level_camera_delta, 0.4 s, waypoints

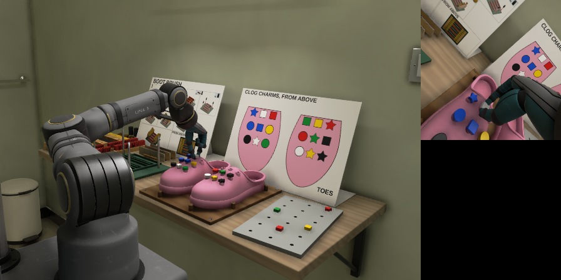R -35 324 1119, 0 100 0, 69 0 73, 3, tips 13 27 104, 13 48 105, 6 38 53. Base. Camera 420, 1 24 97, 100 -3 0

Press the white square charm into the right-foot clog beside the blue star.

R499515500500500500497t503523490i504478489m500500499 B500500500
